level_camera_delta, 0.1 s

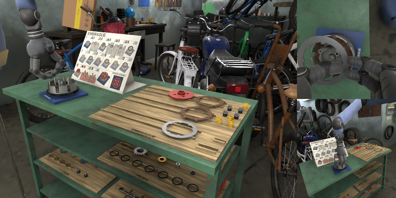R -443 296 1016, 12 99 11, -67 16 -73, 4, tips 0 -18 159, 15 9 160, -15 9 160. Base. Camera 403, 0 37 93, 100 0 0

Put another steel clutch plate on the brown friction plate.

R494506500500500500496t500505497i500498498m500499500 B500500500
